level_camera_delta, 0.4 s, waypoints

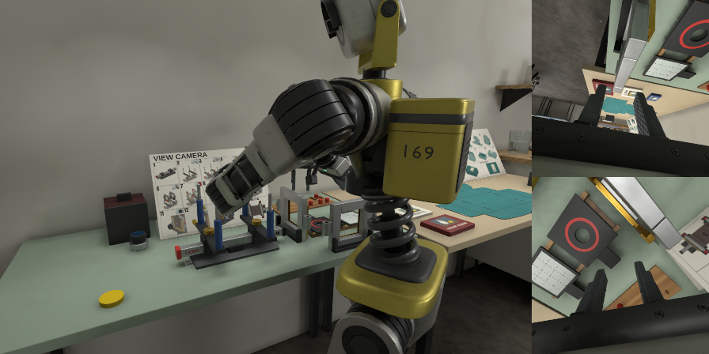R 125 308 1071, 0 100 0, -99 0 12, 40. L 247 258 883, 59 75 29, -43 -1 90, 40. Base. Camera 450, 0 24 97, 100 1 0

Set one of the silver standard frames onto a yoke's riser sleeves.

R500500500 L514558509499500501500 B500500500
